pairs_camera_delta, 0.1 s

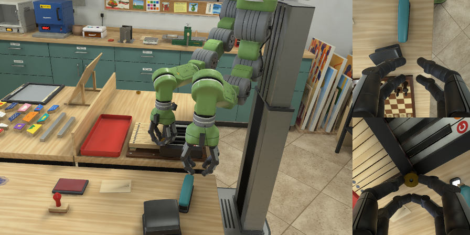R -57 94 1134, -6 89 45, 86 28 -44, 19, tips 18 -17 146, 18 18 146, -18 5 141, -18 -5 141. L 66 147 846, -5 89 45, 99 10 -8, 18, tips 19 17 147, 18 -17 146, -18 -17 146, -18 17 146. Base. Camera 677, 6 -89 -45

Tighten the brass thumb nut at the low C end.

R: position x=-2 y=-2 z=+1 rotation rx=-0.4 ry=+7.4 rz=+3.5 grip=-15 thumb thumb_x=+1 thumb_y=+35 thumb_z=-21 index index_x=+0 index_y=-47 index_z=-33 middle middle_x=+0 middle_y=-32 middle_z=-23 ring ring_x=+0 ring_y=+32 ring_z=-24 | L: position x=+0 y=+0 z=+0 thumb thumb_x=+0 thumb_y=+0 thumb_z=+0 index index_x=+0 index_y=-1 index_z=+0 middle middle_x=+0 middle_y=+0 middle_z=+0 ring ring_x=+0 ring_y=+1 ring_z=+0 | base forward=+0 left=+0 turn_left=+0.0
